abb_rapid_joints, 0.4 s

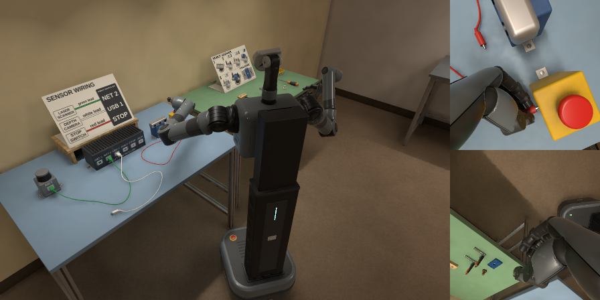R joints 15 39 33 102 71 -113 144, 540 -451 220, 68 69 -27, -27 -11 -96, 26, tips 17 25 124, 25 68 125, 6 68 125, -13 41 66. L joints 28 57 -33 94 56 -73 167, 648 344 45, 66 -43 -62, 38 -52 76, 6, tips 16 -32 123, 24 -54 124, 6 -55 125, -13 -41 58. Torso joints 681. Base. Camera -1068 467 1091, 78 -19 -60, -23 -97 0
T_ROB_R: MoveAbsJ [15.0,39.3,32.5,102.3,71.1,-112.8,143.6], vmax, fine, tool0;
T_ROB_R: g_MoveTo 26.4;
T_ROB_R: Set_thumb [16.7,25.0,123.5];
T_ROB_R: Set_index [25.4,67.7,125.1];
T_ROB_R: Set_middle [5.6,68.1,125.0];
T_ROB_R: Set_ring [-13.1,40.6,66.5];
T_ROB_L: MoveAbsJ [27.7,57.3,-32.9,94.1,55.7,-73.3,167.4], vmax, fine, tool0;
T_ROB_L: g_MoveTo 6.0;
T_ROB_L: Set_thumb [16.0,-32.3,123.0];
T_ROB_L: Set_index [24.1,-54.3,124.4];
T_ROB_L: Set_middle [5.6,-55.2,124.7];
T_ROB_L: Set_ring [-13.4,-41.0,57.7];
Set_torso [681.0];
Set_base [0.0,0.0,0.0];

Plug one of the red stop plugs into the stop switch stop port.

T_ROB_R: MoveAbsJ [15.1,39.4,32.4,102.2,71.0,-112.8,143.6], vmax, fine, tool0;
T_ROB_R: g_MoveTo 25.9;
T_ROB_R: Set_thumb [16.8,25.5,124.3];
T_ROB_R: Set_index [25.2,67.8,125.1];
T_ROB_R: Set_middle [5.6,68.2,124.9];
T_ROB_R: Set_ring [-13.2,40.6,66.6];
T_ROB_L: MoveAbsJ [30.9,56.5,-32.4,89.0,62.3,-76.4,160.9], vmax, fine, tool0;
T_ROB_L: g_MoveTo 0.0;
T_ROB_L: Set_thumb [22.4,-70.3,103.5];
T_ROB_L: Set_index [22.1,-34.3,114.5];
T_ROB_L: Set_middle [5.6,-36.1,113.5];
T_ROB_L: Set_ring [-13.2,-41.1,57.3];
